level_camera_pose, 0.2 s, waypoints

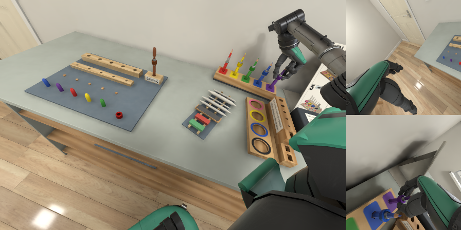R 521 296 533, 1 99 -15, 100 -1 -1, 16, tips 15 31 124, 24 62 125, 6 63 125, -10 42 56, -22 42 51. L -452 -79 96, 0 100 0, 76 0 -65, 96, tips 15 12 123, 21 -106 124, 4 -106 125, -13 -107 122, -28 -104 102. Base. Head -32 39. Camera 1210, 9 76 65, 99 -12 0
R630574383501599485600499499016t500500500i500500500m500500500r500500500l500500500 L387480274500600500576500435096t500500500i500500500m500500500r500500500l500500500 B500500500 E500500

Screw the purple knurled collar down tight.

R630574383510599490570500571021t500498500i500502500m500502500l501499501 E500495
